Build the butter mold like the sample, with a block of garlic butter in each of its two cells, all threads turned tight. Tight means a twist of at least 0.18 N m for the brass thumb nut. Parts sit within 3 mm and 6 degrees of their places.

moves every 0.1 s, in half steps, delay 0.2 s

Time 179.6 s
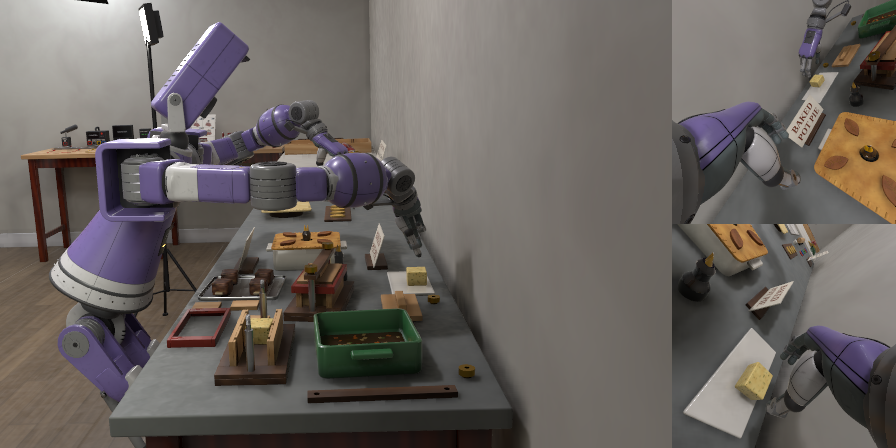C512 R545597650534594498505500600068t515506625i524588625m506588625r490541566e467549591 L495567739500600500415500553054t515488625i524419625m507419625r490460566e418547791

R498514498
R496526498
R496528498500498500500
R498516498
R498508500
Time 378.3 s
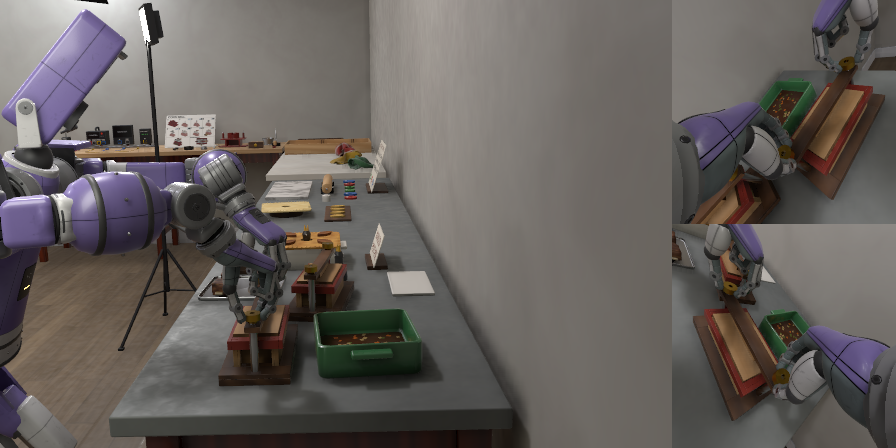C512 R462591519499600500588501547020t514529624i523564625m506565625r490543556e381541465 L462591571500600500416500554019t517470624i523437625m506435625r490457555e420552654

R500498500500600498500 L502498500498600500500
R502498500500602498500t503511497m500493498r500501500 L502498498498600500500
R502498500500608500500 L502498498498608500500
R502498500500610500500 L500498498498612500500
R500498500500600500500t501507498i500497499m499496498e571482563 L498496496498600500500t498493498i500502499m500503499e520484409
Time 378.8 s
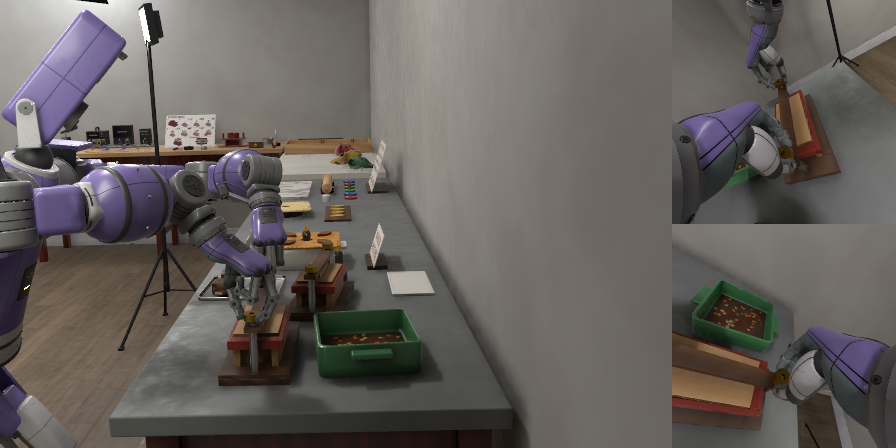C512 R462591519500600500593500463020t514529624i523564625m506565625r490543556e388539469 L463591571500600501487499599019t516470624i523438625m506435625r490457555e419555655

R500498500500564500500t500501500i500499500m500499500 L498496496498564502500t500499500i500501500m500501500
R500498500500508502500t500499500i500501500m500501500r500499500 L498496496500510500500t500501500i500499500m500499500
R498500500500448502500t500498500i500502500m500501500 L498498498502448500500t500501500i500498500m500498500
R498500500500406502500t500498500i500503500m500502500 L498500500502406500500t500501499i500497500m500497500e484496589
R498500500500392500500t499498500i500503500m500503500e424512439 L498500500500394500500t500501499i500496500m500496500
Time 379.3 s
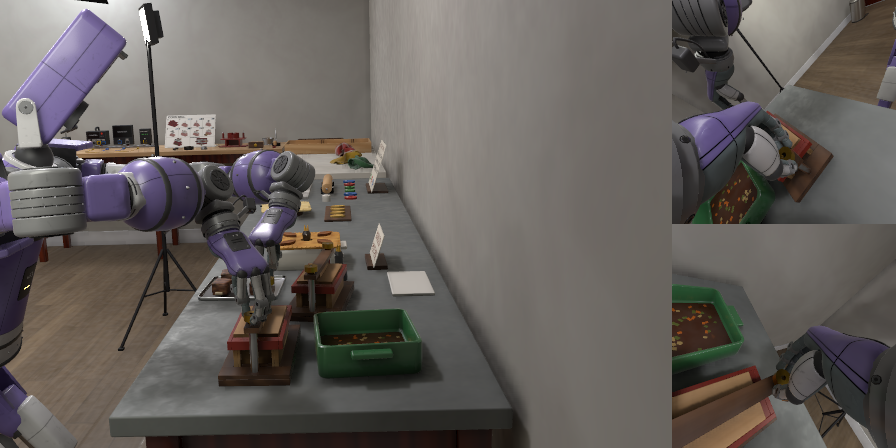C512 R463591519500600500565500424023t515527624i524565625m506566626r490543556e400536479 L463591571500600500535500594022t517473625i523438625m505435625r490457555e423554640

R498500500500394500500t499496500i500504500m500505500 L498500500498396500500t500504500i500494501m500495500r500501503
R500500500502398500500i500502500m500504499 L500498500498398500500t499504500i500494500m500495500r500501505
R500502498502400500500t500498500i500502500r500499504 L498502500498402502500i500496500m501498500r500501506e495496516
R500500498502402498500r500498506 L498500498500404500500t499501500i500498500r500501506e502522492
R502500498502406498500t501500500i500501500r500498508 L500500500500406500500r500501505
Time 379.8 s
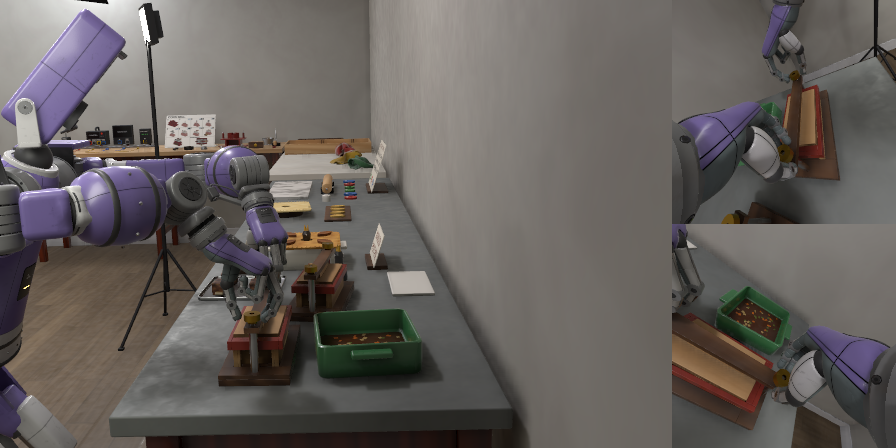C512 R462591519499600500600501504032t514523624i524569625m506571625r490543556e384540467 L462591571500600500448500585032t516477624i523431625m506428625r490458559e418549658

R502498498502408500500t501504500i500498500m500498500r500499507 L502498500500406500500t499498500i500502500m500500501r500501504
R502500500502406500500t501505500i500496500m500496500 L502500502500404500500t500496500i500505500m500499500r500501503
R502500500500404500500 L502500500502404500500m500499500
R502500500502424498500t500501500i500496500m500496500 L502500500502424500500t500496500i500499500
R500500502502456498500t500499500i500496500m500496500 L502500502502456500500
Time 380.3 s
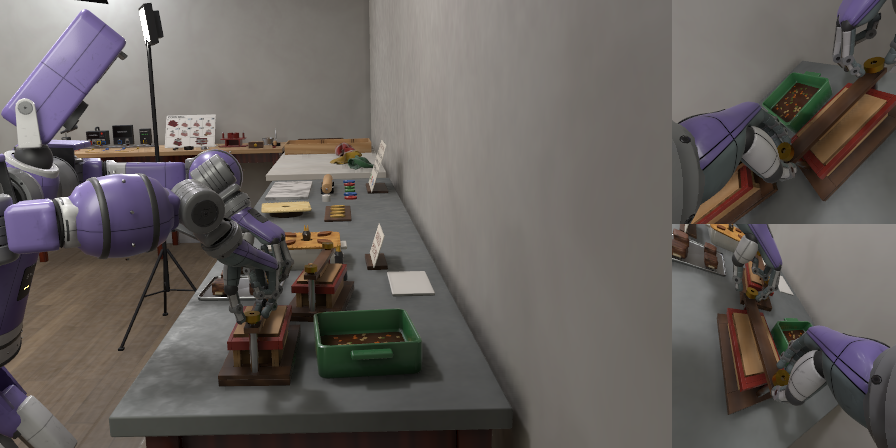C512 R462591519499600500570501571028t515526624i524568625m506570625r490540565e382543465 L462591571500600499404500527031t515476624i524431625m506428626r490460565e421551651

R500500502500504500500m500496500 L500500502500504500500t500497500
R500500502498554500500t500501500i500501500m500501500 L498500500500554500500t500497500e492498544
R498500500498586500500t500507499i499500500m500500499r500500499 L498500500500586500500
R498500500500594500500t501511498i499497499m500498499r500500497 L498498502500596500500t500499500i500502500m500502500
R500498502502596500500t501512497m500496499 L500500500498596500500t500496499i500504499m500504499r500500498
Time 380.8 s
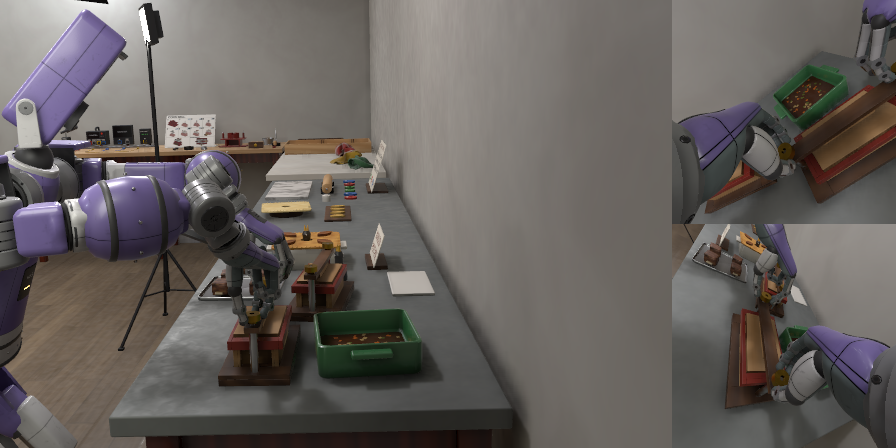C512 R462591519500600500562500578024t515525625i524564625m506565625r490540566e385544467 L463591571500600500401500515027t515470624i524430625m506427625r490460566e422551647

R502500502502596500500t501511497i500495499m500495499r500500497 L502500500498596500500t500499500i500505500m500505500r501500500e486502539
R502500502500596500500r500500497e520478511 L500500500498596502500t500502500i500501500m500501500
R502498500498600500500t502512497i499495499m500494498 L502496500498600500500t500497500i500501500m500502500r500499500
R502498500498604500500m499493498r500500497 L502500500498602500500t500492498i499503499m500504498r500500497
R502498500500604500500i499494498r500501497 L502498500498602500500t501488497i499505499m500506498
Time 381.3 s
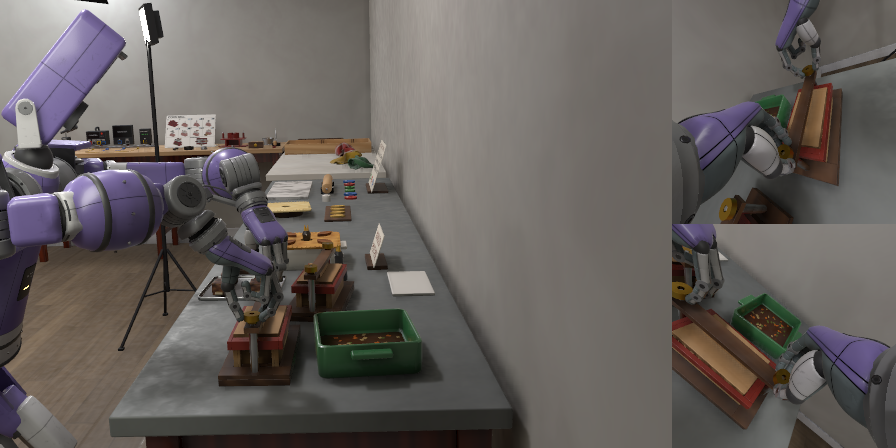C512 R462591519500600500600500506020t514529624i524563625m507565625r490541562e381541465 L462591571500600501447499585023t515470624i524433625m506430625r491460566e418552658

R500500500500608500500e574480557 L502500500498608500500r500500497
R500500498498608500500t502509498i500495499m500494498r500500498 L500500498498610500500t499491497m500504499e520488407
R500498500498582500500t501504499i500499500m500498499r500499500 L498498496498582500500t499497499i500501500m500501500r500499500
R500498500498536502500t500499500i500501500m500501500r500499502 L498498496t499500500i500499500m500499500r500500502
R498498500500472502500i499502500m500502500 L498498496502470500500t499501500i500497500m500497500
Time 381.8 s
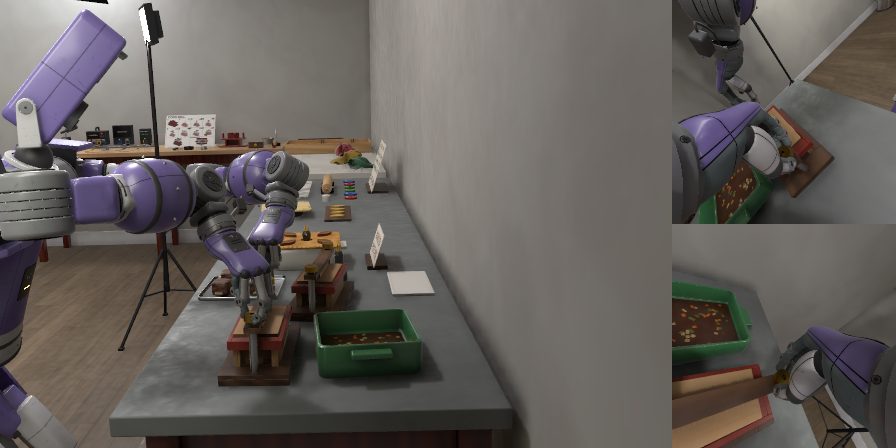C512 R462591519501600501572500430020t514529624i524563625m506565625r490541558e397537477 L463591571500600500527500596019t517468624i523436625m506432625r490460562e422555644

R498500500500418502500t500498500i499503500m500502500r500500501 L498500498504418500500t499500500i500496500m500496500e487496580
R498500500500396500500t500498500i500503500m500502500 L498502500502394500500t499500499i500496500m500496500
R498500498500392500500t500496500i500505500m500504500r500500501e424514443 L498500500500394500500t500501499m500498500
R498502498500396500500t500496500i500505500r500500503 L498500500500398500500t500501500i500499500m500501500
R500502498500398500500t501497500r500500505 L500500500500400500500t500503500m500502500e491482528
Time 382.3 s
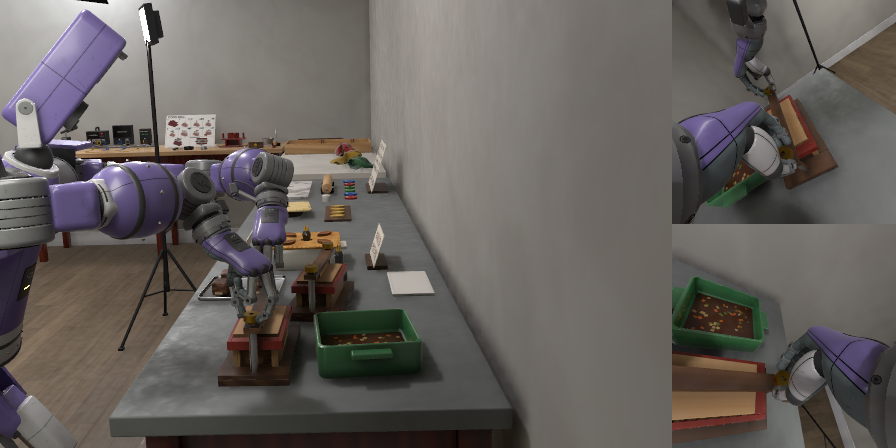C512 R462591519500600500592500462026t514526624i523566625m506568625r490540560e392538472 L462591571500600501488499599026t517471624i523432625m506428625r490460564e420553652

R500502498500400500500i500502500 L498502500500402500500t499504500i500499500r500500501e500516502
R500500498502404500500r500500503 L500500498498404500500t499504500
R502498498502406500500t500501500r500500502 L502500500500404500500t499501501m500499501r500500502
R502498498502408500500t500505500i501496500m500495500 L502500500502408500500t499497501i501503501
R502500500500406500500 L500500500502406500500i500498500
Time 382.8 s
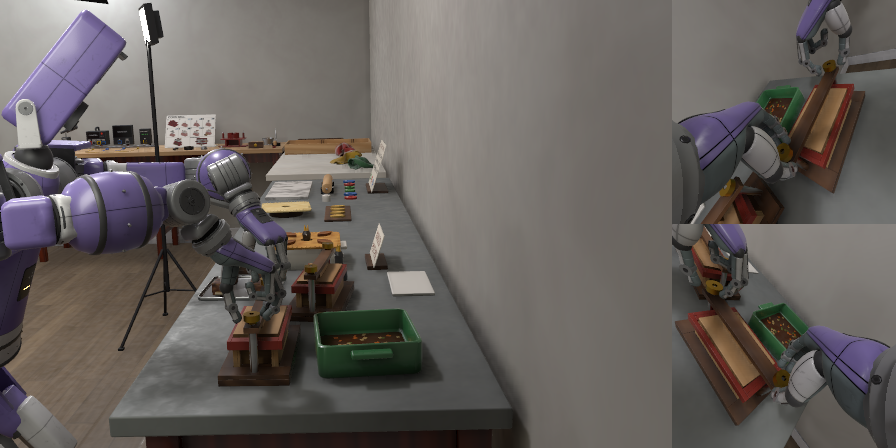C512 R462591519500600500589500546033t515523624i523571625m506571625r490540565e380542464 L462591571500600500417500556031t516476624i523431625m506428625r490460565e419552657

R500502500500414500500i500496500 L502500500500414498500t499494500i500498500
R500500502502440500500t500499500i500495500m500495500 L502500500500440498500t500497499i500502499m500502499
R500500502502472500500i500495500 L500500500500472500500t500494498i500505499m500504498r500500498
R500500502500492500500t500504499i500499499m500499499 Lt501491497i499508499m500507498r500500497
Rt500509498i499499499m500499499r500500498 Lt501490497i499507499
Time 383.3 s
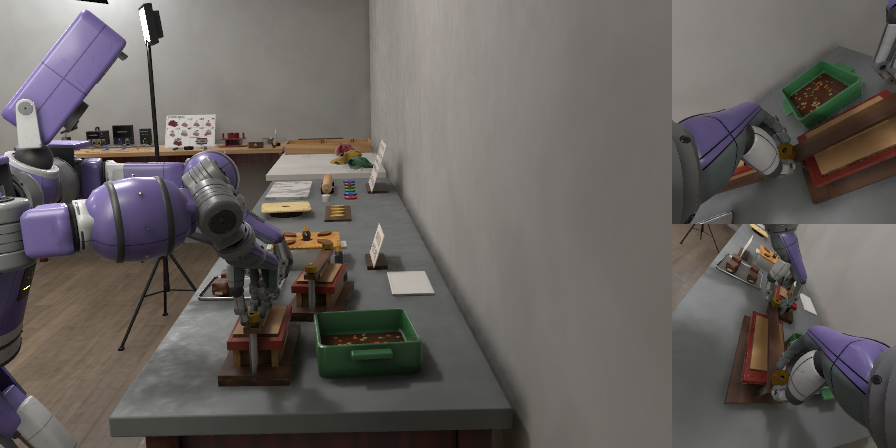C512 R462591519500600500543500590025t515526625i524566625m506566625r490540566e387545468 L463591571500600499400500494027t515471625i524429625m506428626r490460566e422551644

Rt501514497i499498499m500497498r500500497 Lt500496499i499505499m500503500r500500497
Rt501514497 Lt500495499i499506499r500500497
Rt501509498m500498499 L498500500500500500500t500496499i499504499r500500498
Rt500501500i500499500m500499500r500500501 Lt500499500i500501500m500501500r500500501
Rt500498500i500501500m500501500r500500502 Lt500501500i500499500m500499500r500500502
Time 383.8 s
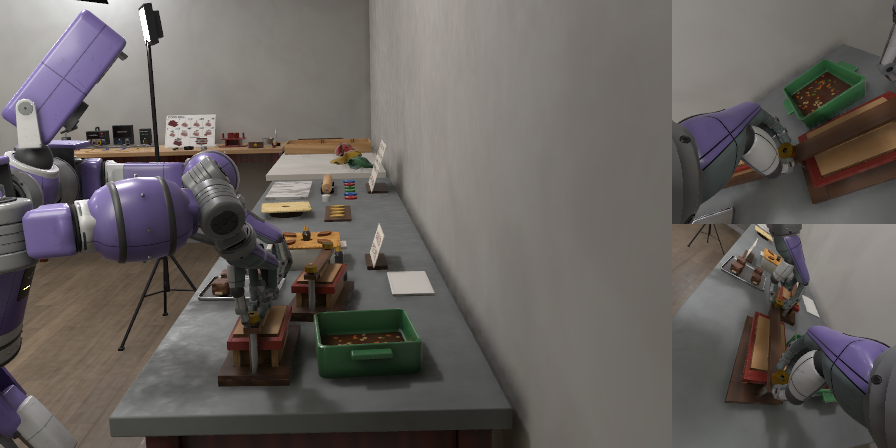C512 R462591519500600500540500592021t515528624i523564625m506563624r490540563e388545468 L463591571500600500400500491021t515468623i524431625m506432625r490459562e422551643

Rt500497500i500502500m500502500 Li500499500
Rt500498500i500503500m500503500 Lt500502500i500498500m500498500
Rt500498500i500503500m500504500 L500500500
hold
hold
Ri500502500m500502500
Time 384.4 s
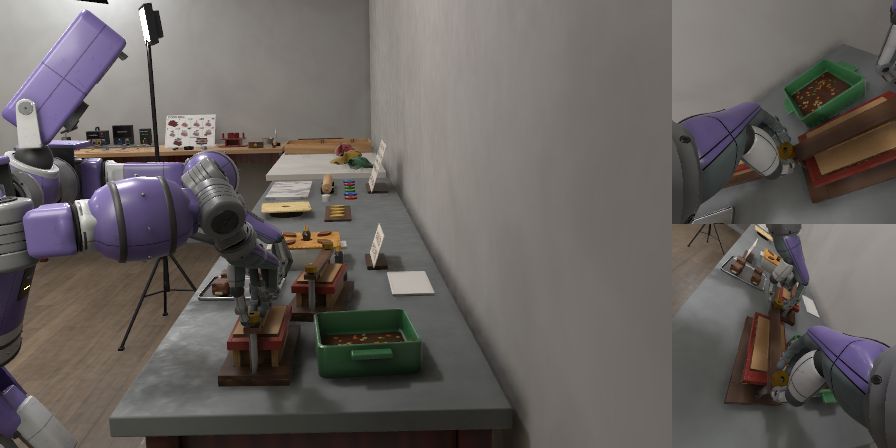C512 R462591519500600500540500592027t515524624i523567625m506566624r490540565e388545468 L462591571500600500400500491026t515469623i524428625m506429625r490459563e422551643

Rm500502501r500500501 Li500502500
Ri500502501m500502501
R500500498m500502501 L502500500
Ri500501500 L504500500
R500500498 L504500498m500501500
L504502498t500502500r500500501
R500502498 L504502498
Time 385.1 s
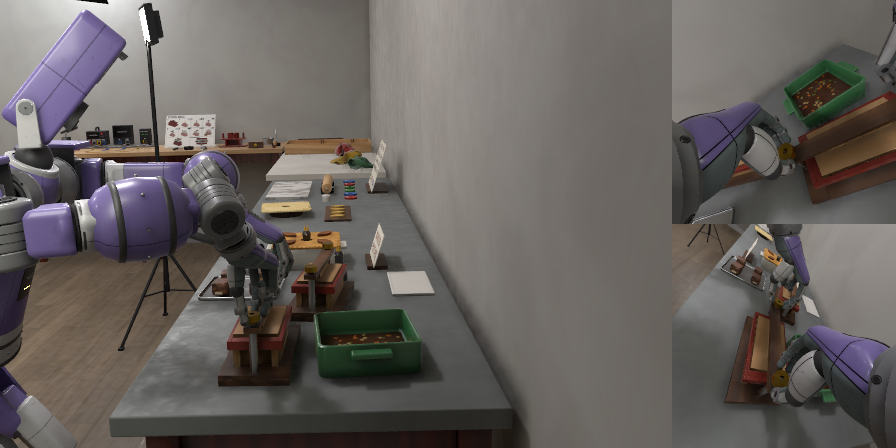C512 R462591519500600500540500592032t515523624i523570626m506571625r490540566e388545468 L463591571500600500400500491025t515470623i524430625m506429625r490459563e422551643

Lt501502500
L502500500
Rt500501500i500501500m500499500 Lt500503501i500501500r500500502
Rt500505500i500496500m500495500 Lt500498501i500505500m500505500
hold
Rt500505500m500495500 Lt500495500i500506500
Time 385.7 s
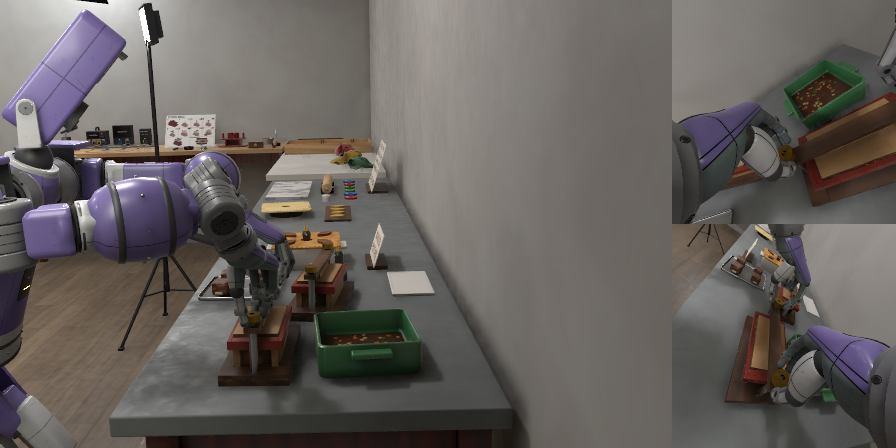C512 R462591519500600500540500592032t515523624i523571625m506570625r490540566e388545468 L464591570500600500400500491028t515474624i524430625m506430625r490460565e423551642

Rt500504500i500496500m500495500 Lt500499500i500501500m499500500
Rt500499500i500496500 Lt500494498i499502499m500502499r500500499
R500500500 Lt501490497i499504498m500504498r500500497
Rt501506499i500500499m500498499 Lt501487496i499506498m500506498
Rt501511498i500498499m500496498r500500497 Lr500500497
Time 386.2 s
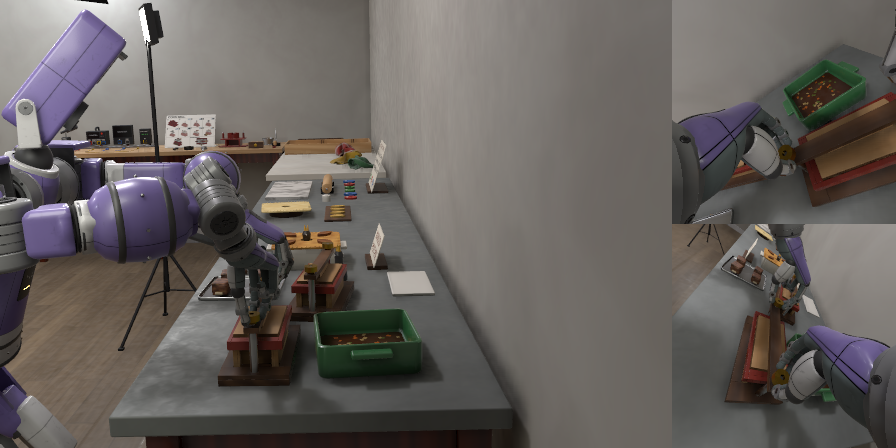C512 R462591519500600500540500592023t515527625i524565625m506564626r490540566e388545468 L464591570500600500400500491022t515471624i524435625m506434625r490459565e422551642

Rt501515496i499496498m500494497 Lr500500497
Rt501513497i499495499r500500497
Ri499494499m500493498r500500497 Lr500500497
Rt501512497r500500497 Lr500500497
hold
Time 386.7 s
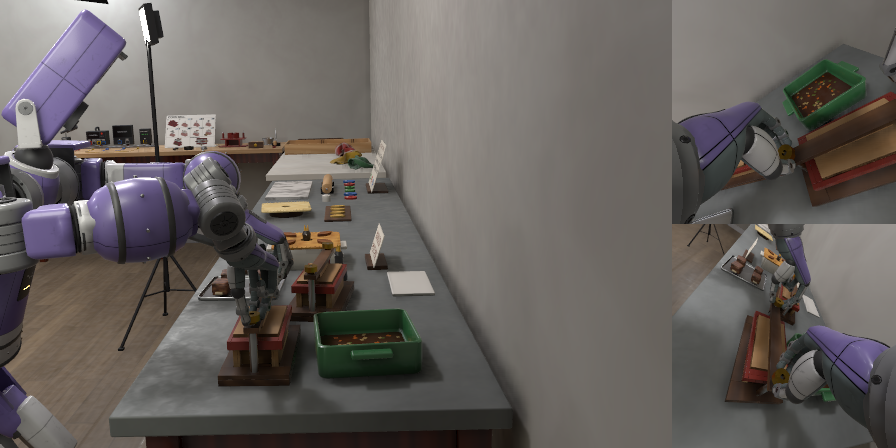C512 R462592518500600500540500592020t515529624i523565625m506563625r490540563e388545468 L464591570500600500400500491020t515470624i524436625m506434625r490459561e422551642

Rm500493497r500501497 Lr500499497
hold
hold
Rt501512497r500501498 Lr499499499
hold
R500500500500524500500 L502498500500524500500
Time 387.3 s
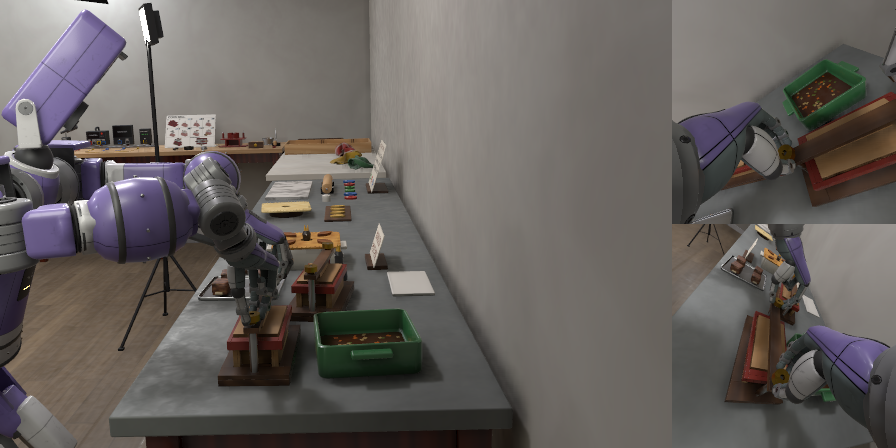C512 R462591518500600500540500592020t515529624i524564625m506563625r490541558e388545468 L464591570500600500400500491020t515470624i524436625m506435625r490458556e422551642

R500500500498562500500m500494498r500501498 L500500500500562500500
R498500500498588500500 L500500500500588500500
R498500500500594498500t501511497 L498498500500594500500e483506561
R500500500502594498500t502511497 L500498500498596500500
R500500500502596500500i499496499 L500498500498596502500t499489497m500506498r500499500e489500536
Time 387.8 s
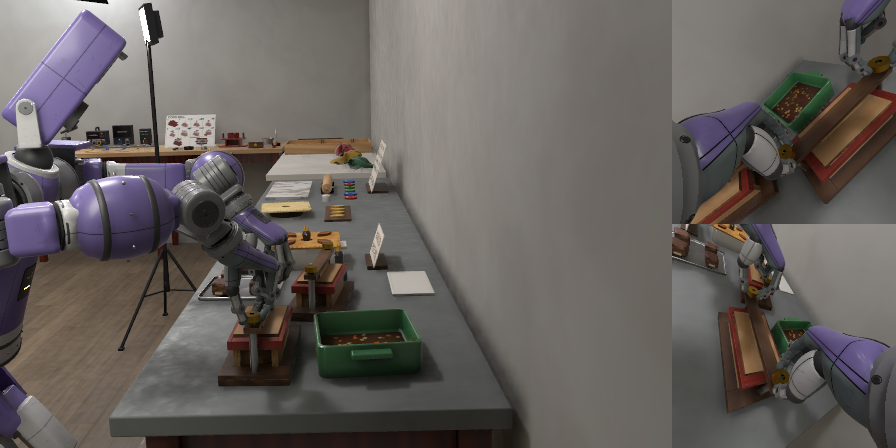C512 R462592518500600499575501566020t514529624i524564625m506563626r490543555e382544465 L464591571500600501406500534020t516470624i524436625m506435625r489458556e421552650

R500500500500600500500 L500498500498598502500
R500500500500600500500 L500498498498598500500
R500500500500602500500 L500498498498602500500
R500500500500602500500 L500498498498602500500
R500500500500610500500 L500498498500610500500e519500421
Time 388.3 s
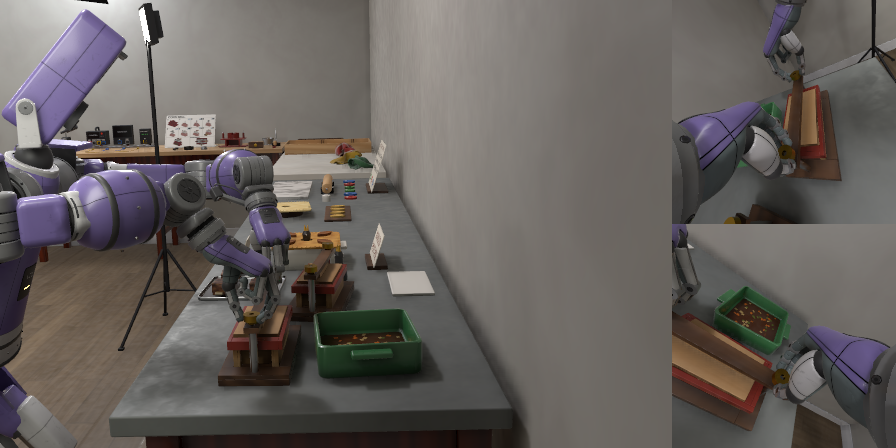C512 R462592518500600501599500486020t514529624i523564625m506563626r490543555e384542466 L464591571499600500464500593020t516470624i524437625m506435625r489457556e419554656

R500500500498610502500t502508498i500496499m500495498e581486567 L500498498500610498500t499491498i499503500m500504499e520482403
R500500500498578502500t501503500i500499500m500498500 L498496496498578498500t500497500i500501500m500501500
R500498500498530502500t500499500i500501500m500501500 L498496496500530500500t500501500i500499500m500499500
R500500500500464502500i500502500m500501500 L498500498502464500500m500498500
R500500500500414502500t501499500i500503500m500502500 L498500500504416500500t499501499i500497500m500497500e486500586
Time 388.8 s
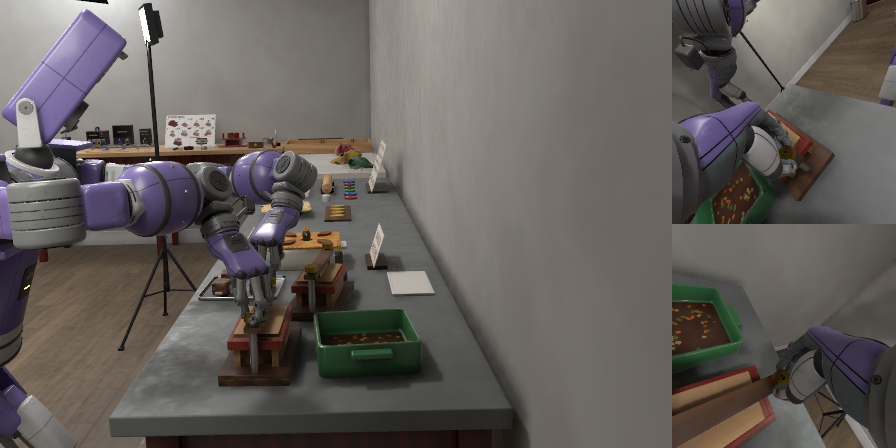C512 R463592518501600500560500420021t513528625i524564625m507564626r490543555e400540478 L464591570500600499541501591021t517472625i524437625m506436625r489457556e423554639

R498500500500394500500t500498500i500503500m500502500e424510439 L498500502502394500500t499500499i500497500m500497500
R498500500500394500500t500495499i500505500m500507499r500499502 L498500500500394500500t500503500i500496500m500496500
R498500500500396500500i500503500m500506499r500499505 L498500498498398500500
R500502498502398500500t501497500m500504499r500498508 L498502498498400502500r500501503e491486528
R500502498502402500500r500498507 L500502500500402502500i500498500r501502506e500514498
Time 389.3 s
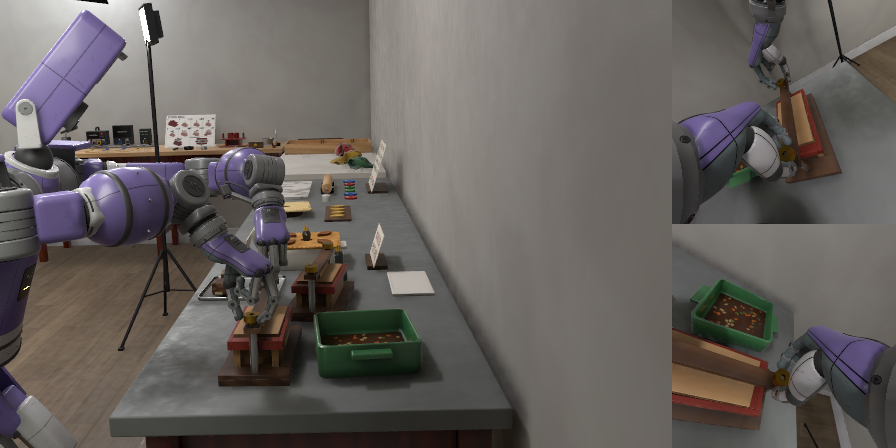C512 R462591519500600500596500472028t514525625i524569625m506567626r490543556e388542469 L464591571500600501478499597027t516474624i524433625m506432625r489457556e420552654

R502500498502402500500r500499505 L502502500500402500500t499501500r501503507
R502500500502406500500t500502500i500499500m500499500r500499504 L502500498500404500500t499497500i500501500m501501500r500502508
R502500498502406500500t500506500i500495500m500496500r500500502e518504509 L502500500500402500500t499494500i500504500m501504500r500501505
R500500500500402500500 L502500500502400500500
R500500500500418498500t500505500i500495500m500495500e541518522 L502498500502418498500t500495500i500504500m500504500
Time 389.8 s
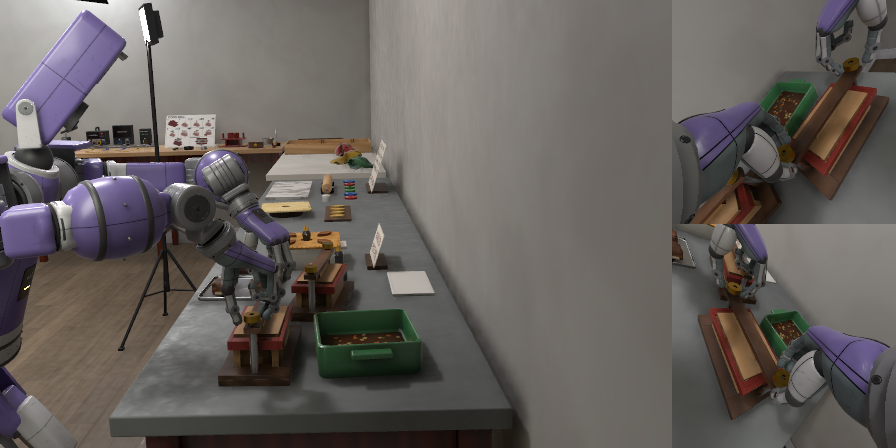C512 R462592518500600500583501555033t515522624i524570625m506571625r490540565e381545464 L464591570500600500411500546031t515476624i524430625m506430625r490460563e420552654

R500500502502450500500t500505500i500496500m500495500 L500500500502450500500t500497500i500504500m500499500
R500500500500496500500t500499500i500497500 L500502500502496500500t501498499i500499500m499500500
R500498500500550500500t500504499i500499500m500500499 L500500500502550502500t502494498i499501499m500503499r500500499
R500500500500586500500t501508498i499498499m500499499r500500498 L500502502500586502500t502490497i499502499m500505498r500500497
R500500500500598500500t501511497i499497498m500497498r500500497 L500500502498598500500t501492498m500504499
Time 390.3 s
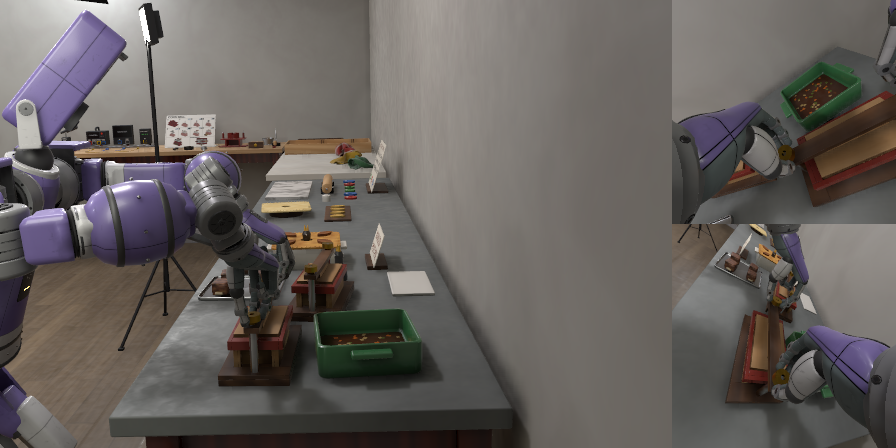C512 R462592518500600500548500588023t515527625i524564626m506565625r490540566e387547468 L464591570500600500400500499024t514472625i524434625m506432625r490460566e422551643

R500500500500596500500t501510497i499495498m499495498 L500500500498596500500t499492498i500503499r500500497e484508551
R502500500500598498500t501510497m499494498r500500497 L500500500498598500500t499491498i500504499m500504499r500500497
R502498500500602498500r500500497e518480511 L500498500498602500500t499490497i499505499m500505498e493500520
R502498500500602500500t501511497i499494499m500494498 L502498498498600500500t499488497r500500497
R502498500500606500500r500500497 L502498498500604500500m500506498r500499497
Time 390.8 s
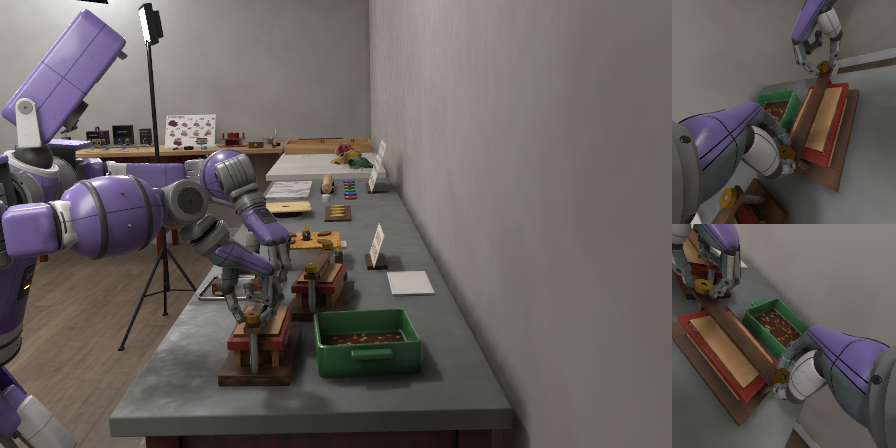C512 R462592519500600500597500523020t515529624i524564625m506565625r490540562e380545464 L464591570500600500433500574021t515470624i524435625m506434625r490460562e419553656

R502498500500604500500e566488543 L500498498500604500500
R500498500500608500500 L500498498500608500500r500499497
R500498500500610500500t502508498i499496499m500495499r500500498e577486565 L500498498498610500500t499491498i500503500m500504499r500500499e520486401
R500498500498576500500t501503500i500499500m500498500r500501500 L498498498498578500500t500497500i500501500m500501500
R500498500498528500500t500499500i500501500m500501500r500500501 L496496498500530500500t500501500i500499500m500499500r500500502
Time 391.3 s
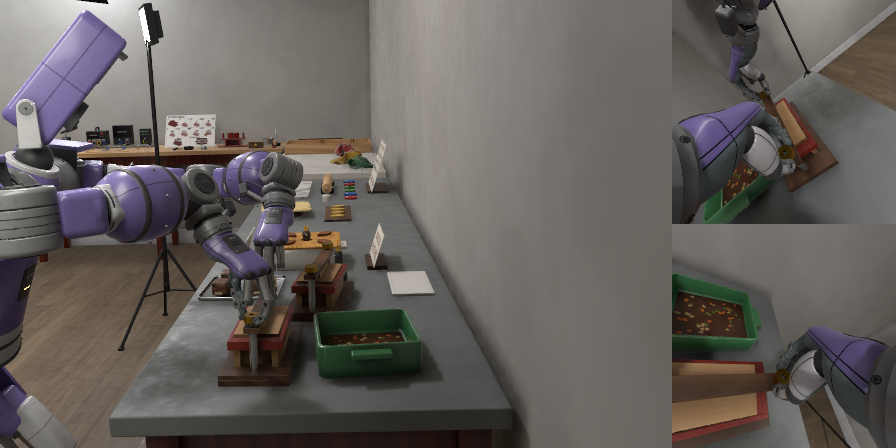C512 R462592519500600501582500443020t514530624i524564625m506566625r490540559e394541473 L464591571500600500509500600020t515470624i523435625m506434625r490459558e421556647

R498500500500464502500t500499500i500501500 L496498498504464500500t500501500i500498500m500498500
R498500500502414502500t500499500i500502500m500502500 L498500500504414500500t499501500i500497500m500497500r500500501
R498500500500394500500t500498500i500503500m500503500e424508439 L496502502502394500500t500501499i500497500m500497500e480492597
R498500500500392500500t500496500i500504500m500504500 L496502500500394500500t500502499i500497500m500497500
R500500500500396500500m500502500 L498500500498398500500t500503500r500501502
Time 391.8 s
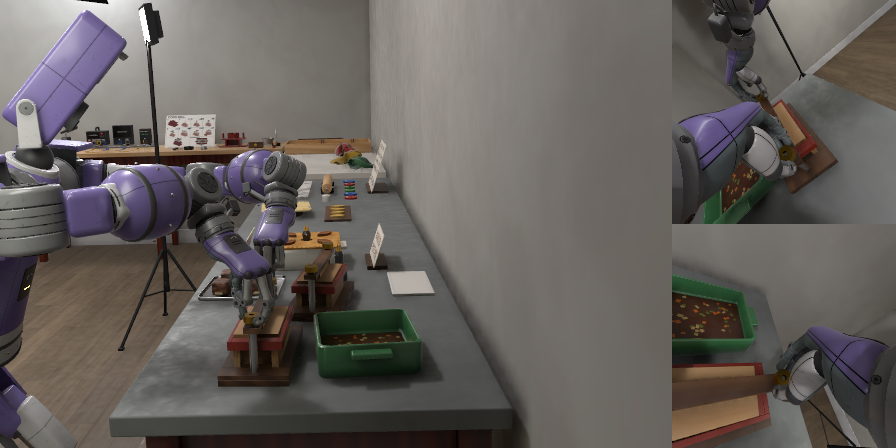C512 R462592519500600500585500447024t514527624i524565625m506567625r490540559e395541474 L464591570500600501505499600026t515474625i524433625m506432625r490459559e422555645

R500502498502396500500i500503500r500500502 L500502500498398500500t500503500i500498500r500501505e493488524
R500500498502402500500i500502500r500500504 L500500498500404500500r500501505e500516498
R500500498502404500500t501499500r500500505 L500500498500404500500i500499500r500500505
R502500498502404500500t501502500i500498500m500499500r500500505 L500500500500404500500t500498500i500501500m500501500
R502500498502404500500t501505500i500495500m500495500 L502498500500404500500t500495500i500504500m500505500
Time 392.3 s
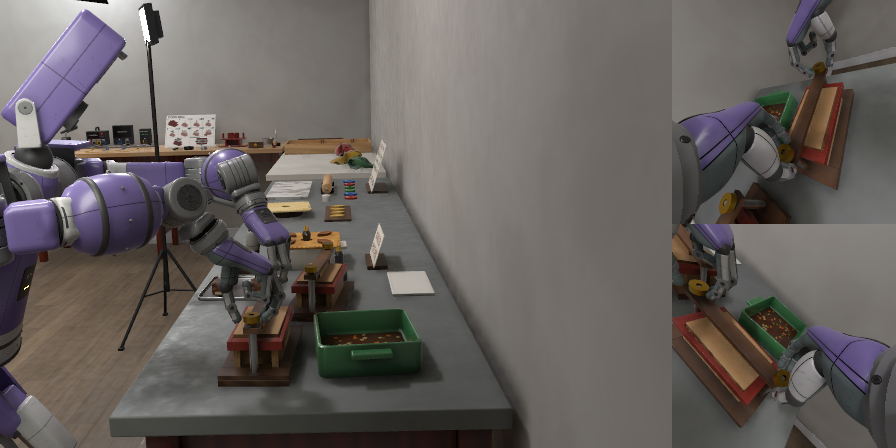C512 R462592519500600499594501533031t514524624i524570625m506570625r490540562e381544464 L464591570500600500426500567032t515477624i524430625m506430625r490460563e419552657

R502498500502402500500 L502500500500400500500r500500501
R502500502502418498500t500504500i500495500m500495500 L502500500502416500500t500496500i500499500m501500500
R502500502502452498500t499501500i500499500m500500499 L500500500502452500500t500496500m500498500
R500500500500480500500t499506498i500498499m500499499r500500499 L498500502502480500500t500499500i500501500m500502500
Rt499511498i499497499m500497499r500500497 L500500502t500496499i500505500m500505499r500500498
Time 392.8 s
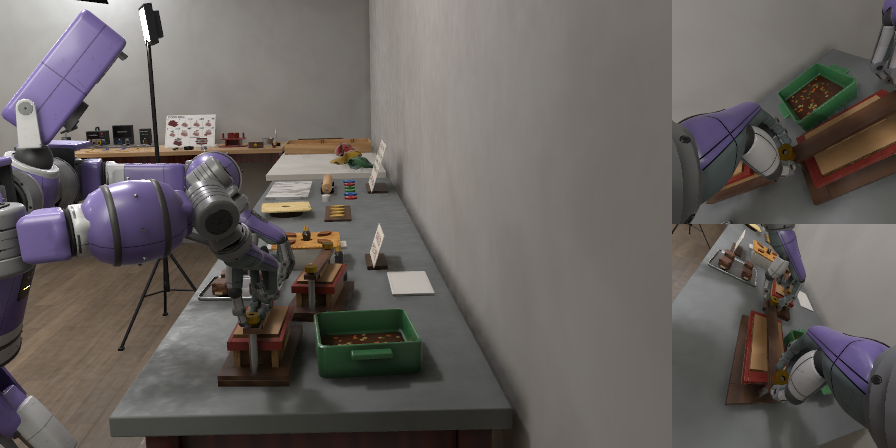C512 R462592518500600501544499590024t517526625i524564625m506565625r490540566e386547467 L464591570500600499400500495025t515472624i524432625m506432625r490460566e422552644

Rt500513497i499496499m500496499 Lt501492497i499507499m500508498r500500497
R502500502r500500497 Lt501490497i499507499
Rt499513497i500495499m500495499r500500497 Lt501489497m500507498r500500497
R502500502498518500500 L498502500500520500500i499506498r500500497
R502500502498556500500r500500497 L498502500500556502500
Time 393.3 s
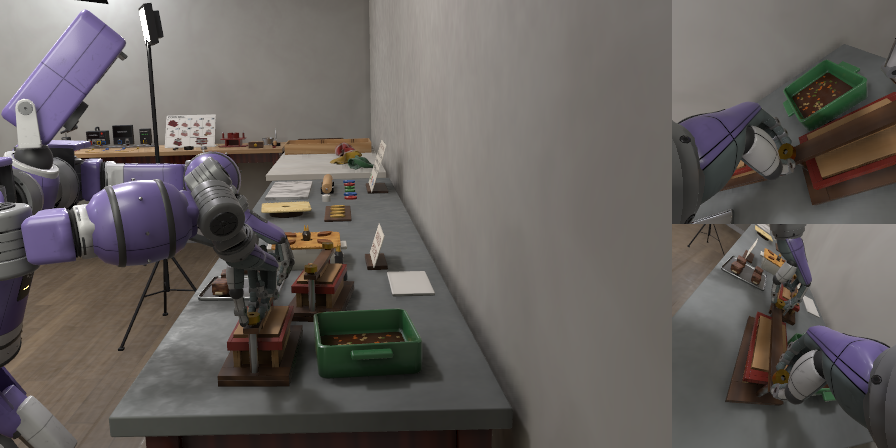C512 R462592518500600501540500592021t517528624i523563625m506564624r490540563e387547468 L464591570500600500400500490021t515469624i524433625m506433625r490460563e423552642

R500500502498588500500t499514496r500500497 L498500500498588502500r500500497e485506567
R500500502500598498500 L498500500498598502500
R500500500500596498500t502513496r500501497 L498500500498598500500r500499497
R500500500500596498500 L500500498498596500500e489504536
R502500500500600500500 L500500498498598500500
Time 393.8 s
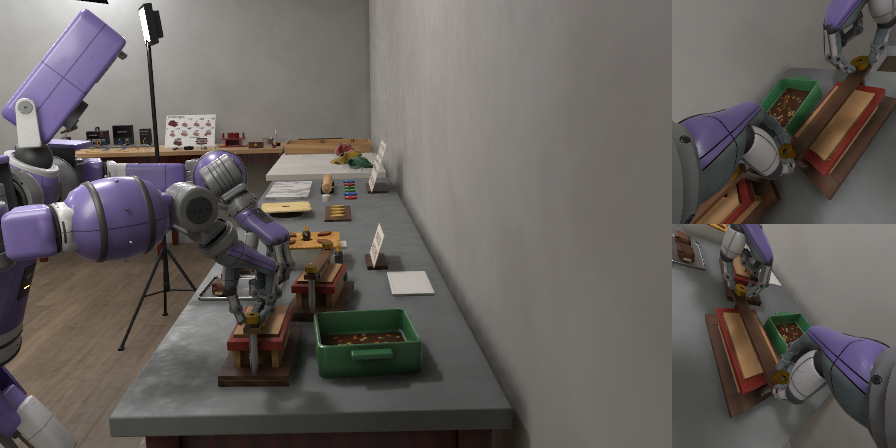C512 R462592518499600500580501561020t514528624i524562625m506564625r490540559e381545464 L464591570500600500409499540020t515469624i523434625m507434625r490460559e420553652

R502500500500602500500t503512497m499494498r500501499 L500500498498600500500r500499498
R500500500500604500500 L500500498498602500500
R500500500500604500500 L500500498500604500500
R500500500500610500500 L498500498500610500500i500505499r500499499
R500500500500610500500t502509498i499496499m500495498r500501500 L498498498500610500500t500491498i500503500m500504499r500499500e520482403
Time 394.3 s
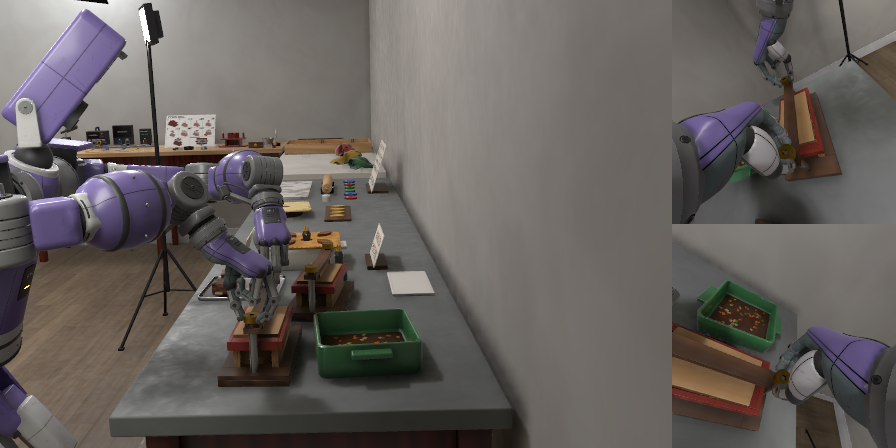C512 R462592518500600500595500469019t515529624i524563625m506564625r490542556e387544468 L464591571500600500481500598020t515470624i523435625m507435625r490458556e419556654

R498500500498574500500t500503499i500499499m500498499e556494550 L496498498500576500500t500497500i500501500m500501500
R498500500498530502500t500499500i500501500m500501500r500499500 L496498498500530500500t500501500i500499500m500499500r500501500
R498500500500464502500i500502500m500501500r500499500 L498500500502466500500i500498500m500498500r500501500
R498502500500414502500t500498500i500502500m500502500 L500502500502414500500t500500499i500497500m500497500
R496500500500394500500t500498500i500503500m500502500 L498502500502394500500t500501500i500496500m500497500e482494595
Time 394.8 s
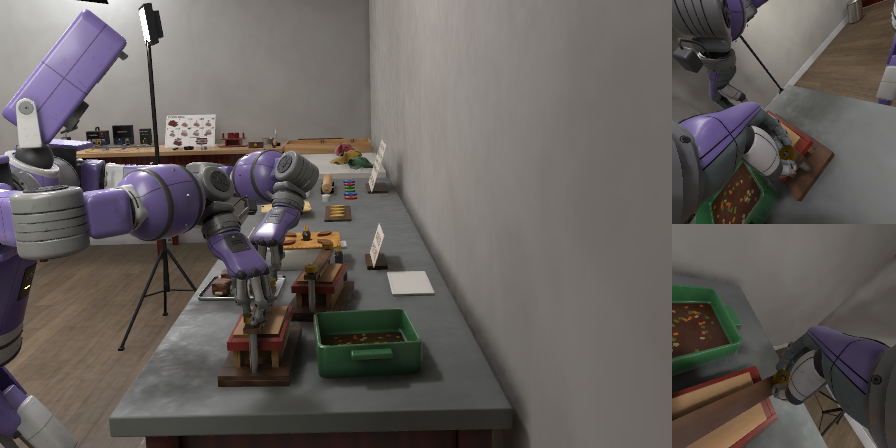C512 R463592518501600500560499420021t515528624i524563625m506565625r490543556e401543479 L464591570500600499541501591023t515472625i524435625m507435626r490457556e423554638

R498500498500394500500t499495500i500505500m500505500r500500502 L498500500500394500500t500503500i500496500m500497500
R500500498500396500500t499496500i500505500m500505500r500499505e436506459 L500502500500398500500i500499500
R500500498500398500500m500503500r500499506 L500502498498400500500m500498500e493486526
R500500498502400500500r500499506 L500502498498402500500t500502500i500501500r500501504e500516498
R502498498502404500500r500499505 L502500498500404500500i500499500r500501505
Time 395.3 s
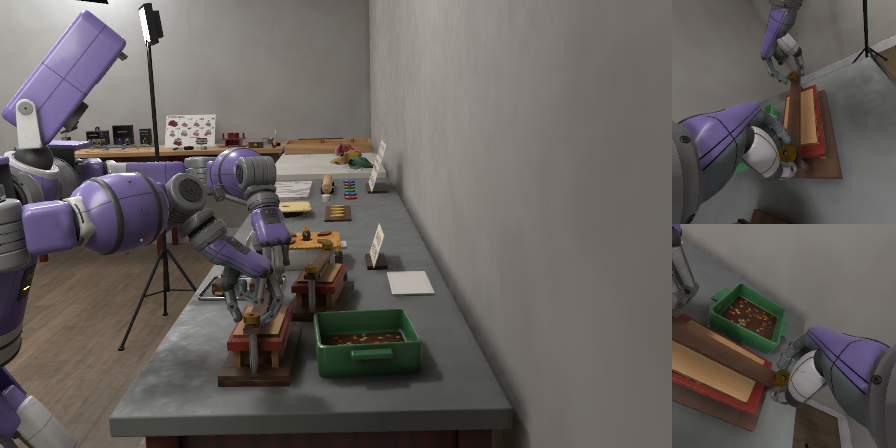C512 R462592518500600500599500490031t515524624i524569625m506570625r490541558e385545467 L464592570500600501461499592030t515475624i524430625m507431626r490458556e419551656

R502500498502402500500t500502500m501498500r500500504 L504502498500402500500t500499500i500500501m500502500r500501510
R502500498502404500500t500505500i500496500m501495500 L504500498500404500500t500495500i500504500m500506500
R502500500502402500500r500500501 L502500500500400500500
R502500502502418498500t500504500m500495500 L502500500502416500500t500496500i500506500m500506500
R500500502500450498500t500504500i500496500m500495500 L502500500502450500500t500499500i500501500m500501500
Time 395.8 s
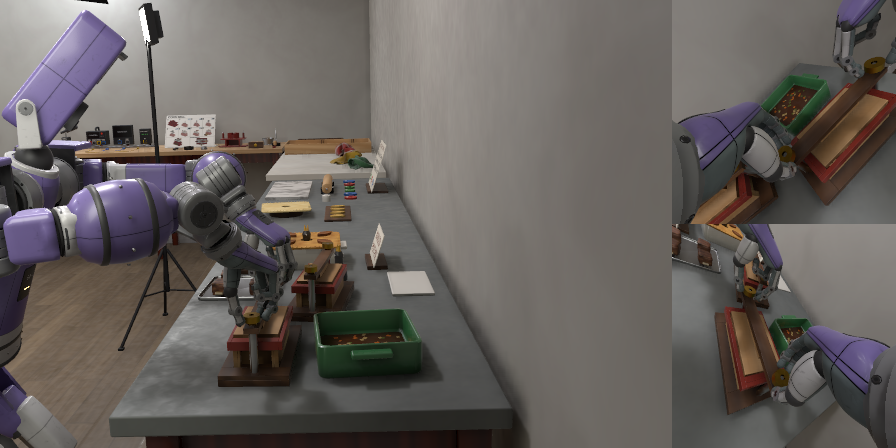C512 R462592518499600500566501575028t515525624i524568625m507568625r490541566e382547465 L465592570500600499402500522026t515474624i524432625m507433626r490460566e421553650

R500500502498496498500t500499500e498492500 L500500500502498500500t501494499i500501500m500502499r500500499
R500500500498550500500t499500500i500499501m500499500 L500502500502550502500t503488497i499503499m499504498r500500497
R500500500498588500500t500505499i499500500m500498499 L500502502500586502500t503486496m499505497
R500502500500600500500t501511498i499498499m499496498r500500497 L500502502498598500500t501486497i499505499m500507498r500500497
R500500502500596498500t502514496i499496498m499494497 L502500500498598500500t499487497r500500497
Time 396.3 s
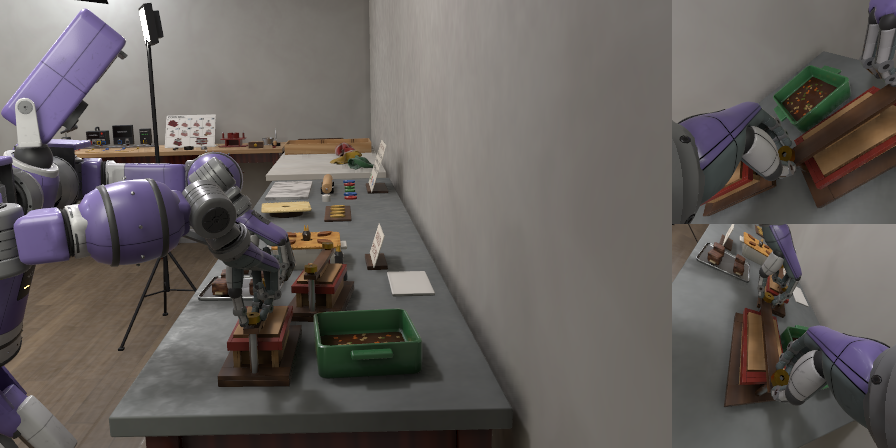C512 R463592518500600499554501584024t515525625i524564625m507564626r490540566e385547467 L465592570500600500400500507022t514473624i524436625m506436625r490459565e422552645

R502500502500596498500r500500497 L502500500500598500500t497488497i500505498e491500534
R502498502500600500500t502513497i500495499m500493498r500500497 L502500500500600500500r500500497
R502498502500604500500r500500497 L504500500498602502500i500504499r500500497
R502498502500604498500 L504498500498604502500
R502498502500604498500t503512497i499495499r500500497e566490543 L504498500498604500500t497487496r500499497
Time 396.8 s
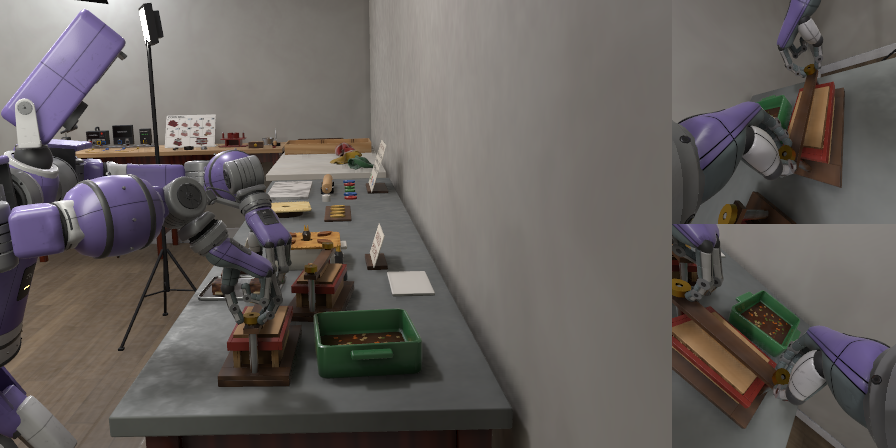C512 R462592518499600499600501504020t514529624i524564625m506563625r490540562e382546465 L464592570500600501448499585020t516472624i524437624m506436625r490459560e419554656

R502498502500610500500 L502500498498610500500e519496421
R502498500498606502500t502510498i499497499m500495498 L500498498498608502500t498491498i499503499m500505498
R502498500498574500500t501503499i500499499m500498499r500500501 L500498498498576502500t500497500i500501500m500502500r500501501
R500498500498528500500t500499500i501500500m500501500r500500502 L498498496500528502500t501500500i500499500m500499500
R500498500498466502500t500499500i500502500 L498498498502464500500t500501500i500498500m500498500e496498538
